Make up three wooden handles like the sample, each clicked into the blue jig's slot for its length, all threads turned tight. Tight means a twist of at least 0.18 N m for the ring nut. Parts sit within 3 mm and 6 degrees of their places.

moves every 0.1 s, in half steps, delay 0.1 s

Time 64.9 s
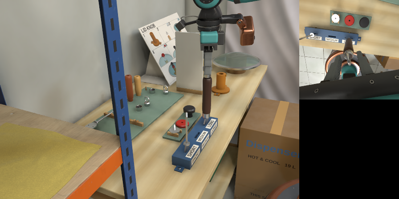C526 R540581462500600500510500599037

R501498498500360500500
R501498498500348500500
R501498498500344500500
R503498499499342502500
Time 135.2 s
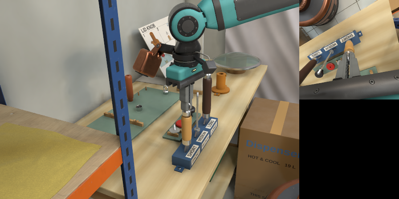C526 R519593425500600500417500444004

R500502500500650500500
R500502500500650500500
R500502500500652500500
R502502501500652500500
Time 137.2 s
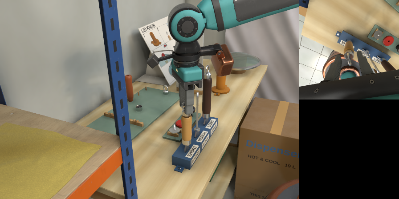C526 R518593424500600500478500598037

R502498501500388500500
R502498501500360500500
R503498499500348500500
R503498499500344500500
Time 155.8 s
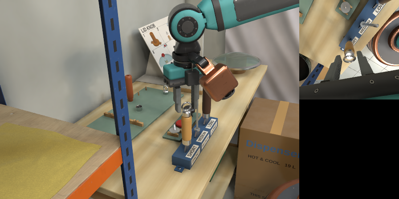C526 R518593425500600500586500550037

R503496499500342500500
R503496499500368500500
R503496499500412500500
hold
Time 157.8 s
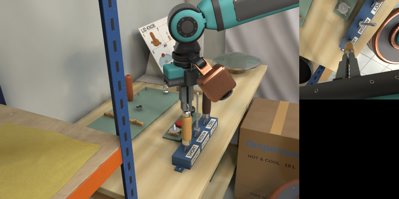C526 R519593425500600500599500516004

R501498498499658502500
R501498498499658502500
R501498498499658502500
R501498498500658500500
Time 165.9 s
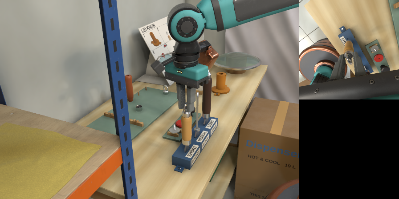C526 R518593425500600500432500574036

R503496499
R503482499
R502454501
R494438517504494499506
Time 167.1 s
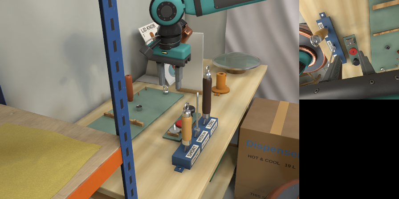C526 R507584449501598518413493548042

R449498616527456496500
R449504612527456496500
R452512608527456496500
R454526603527454494500
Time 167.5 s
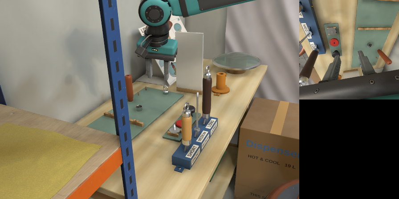C526 R500584464499596529405490528042

R456538597527454496500
R458552589527454496500
R462566584527456496500
R464578579527456496500
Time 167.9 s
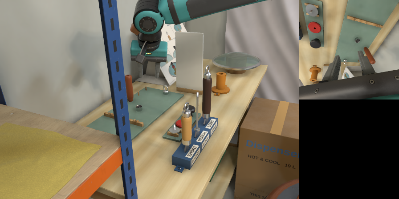C526 R493589480493591540400491504042

R465586575527456496500
R466590573525454495500
R466594571525454495500
R469594562522460497500
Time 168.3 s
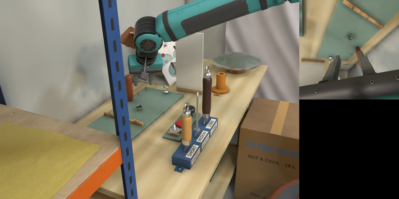C526 R487601492485586550402495480042

R476594549518472497500
R485578533511482499500
R493550516
hold
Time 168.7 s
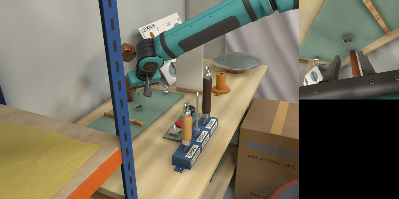C526 R482617500478581555408500462042

hold
hold
hold
R501518504
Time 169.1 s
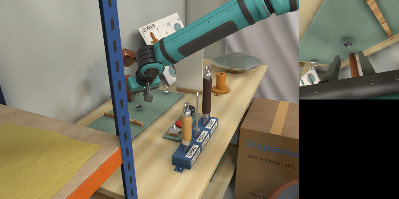C526 R482619501477580555408500461042

R499536508
R498552512
R498556512
R499550510
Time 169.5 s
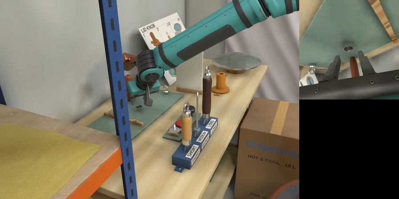C526 R481625502477580555408500461042

R500538506
R501524504
hold
hold
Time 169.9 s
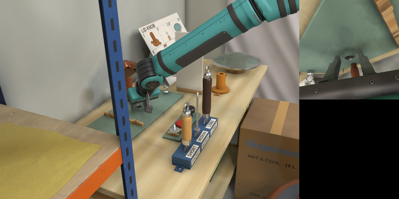C526 R481631503477580555408500461042

R503498499498500499460
R503498499498500499460
R503498499500500500464
R502498501
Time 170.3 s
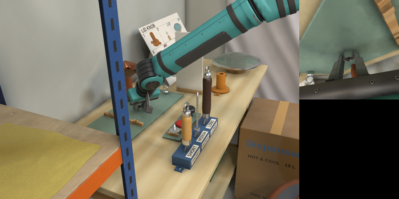C526 R481631503477581555408500461025

R502492501
R503466499
R506434494499496502500
R517400480499488502500
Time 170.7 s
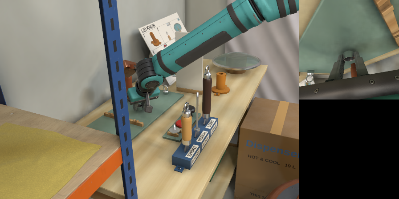C526 R481628503477580555408500461025

R528378465499480502500
R536364453500474500500
R541360446500470500500
R544362443500468500500
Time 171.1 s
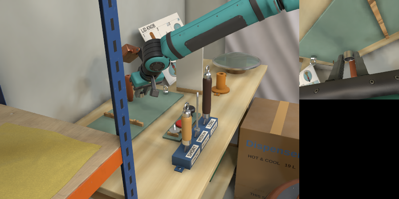C526 R485612498471580552412500452025

R546364442500466500500
R553370433500466500500
R560380425500464500500
R572402410499464502500
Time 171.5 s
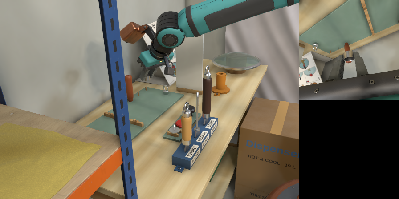C526 R493589488462580546424501435025

R580426398499464502500
R589454388497464501500
R595474384498466499500
R598488381498466499500
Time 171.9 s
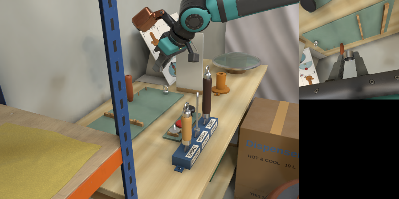C526 R504580474454580539436500424025

R599496379500468500500
R599498379500468500500
R595502382498468499500
R584516399498472499500
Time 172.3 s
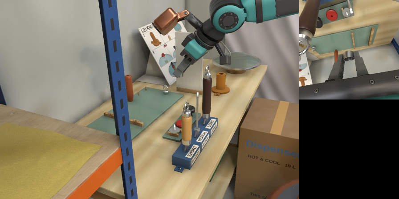C526 R520579453447580530452500413025

R566532421498478499500
R542532449
R521522473
hold
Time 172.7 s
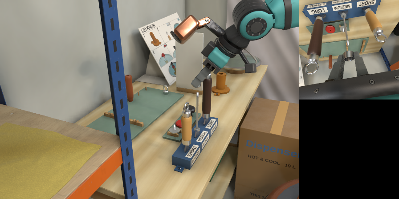C526 R528583444445580524460500408025

hold
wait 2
R501510498
R501520498501500498500
R501528498
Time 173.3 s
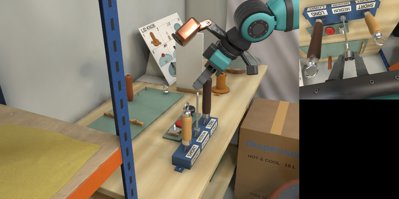C526 R529584443445580524460500408025

R500526500
R500518500
hold
hold
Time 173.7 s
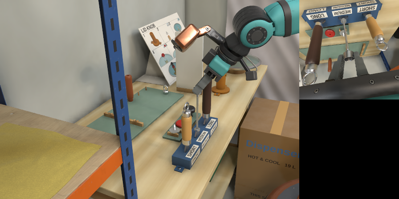C526 R528589443446581524460500408025

hold
hold
R501520498
R501544498
R501572498
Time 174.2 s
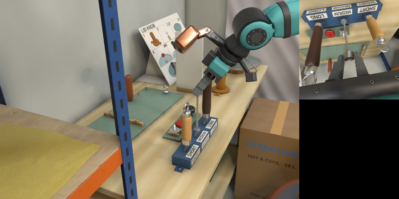C526 R528590443446581524460500408025

R501588498
R503598499
R503600499
R503594499
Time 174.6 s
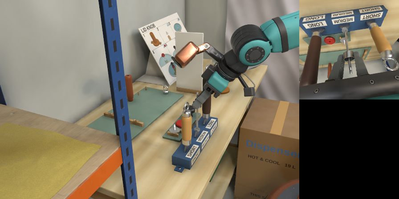C526 R528603443446581524460500408025

R503586499
R503568499
R501550498
R503530499
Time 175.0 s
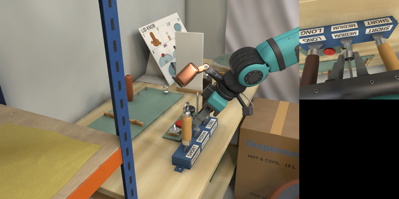C526 R528617443446581524460500408025

hold
R503504499
hold
hold
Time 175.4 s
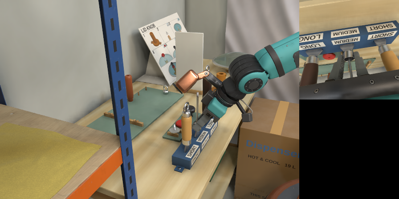C526 R528619443446580524460500408025

R501500498500500500517
hold
hold
hold
R510486495
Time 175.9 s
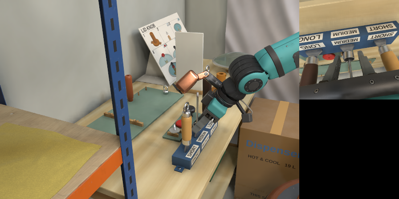C526 R528619443446581524460500408042

R525462489
R534430486
R534396486
R527372490500502500500
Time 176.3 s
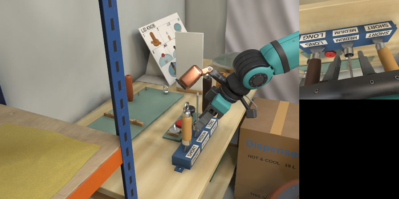C526 R532612442446581524460500408042

R515356492
R505350497500504500500
R498350506500504500500
R484358522500504500500
